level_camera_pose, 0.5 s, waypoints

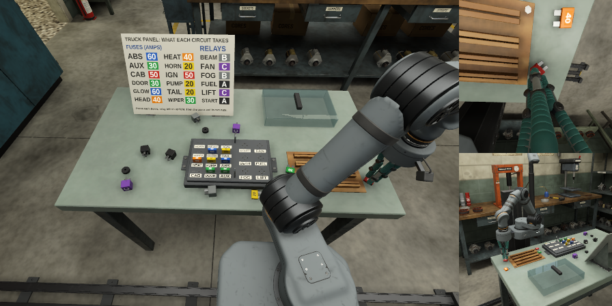R 465 614 351, 1 100 0, 66 -1 75, 13. Base. Head 2 54. Camera 647, 0 81 59, 100 0 0
R616654338501600500566499575013 B500500500 E500500

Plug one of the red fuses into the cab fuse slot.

R618657336501600500565499576013 E499500
